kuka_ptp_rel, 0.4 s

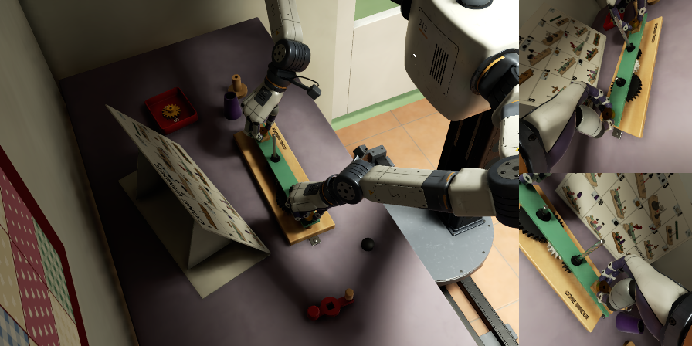R joints 108 39 -117 118 58 -61 70, 524 -116 80, 0 -14 -99, 95 32 -5, 18, tips 15 30 124, 24 63 125, 6 64 125, -10 43 56, -22 42 51. L joints 118 48 -135 113 86 -26 18, 525 158 71, 1 0 -100, -68 73 0, 18, tips 15 -30 124, 25 -63 126, 6 -64 125, -10 -43 56, -22 -42 51. Torso joints 613. Base. Camera 867 853 1252, -19 -57 -80, -92 39 -6

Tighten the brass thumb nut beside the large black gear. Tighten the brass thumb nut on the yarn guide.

R: PTP_REL {A1 -1.78, A2 -7.33, A3 1.57, A4 -3.41, A5 3.13, A6 -15.93, A7 23.48}
R: GRIP(3.8)
L: PTP_REL {A1 -20.71, A2 4.13, A3 26.05, A4 -10.62, A5 22.91, A6 -18.84, A7 -49.97}
L: GRIP(3.4)
L: SET_thumb({thumb_x -0.4, thumb_y 7.7, thumb_z 5.0})
L: SET_index({index_x -0.1, index_y -3.7, index_z 2.1})
L: SET_middle({middle_x 0.2, middle_y -3.0, middle_z 1.5})
SET_torso({t1 5.7})
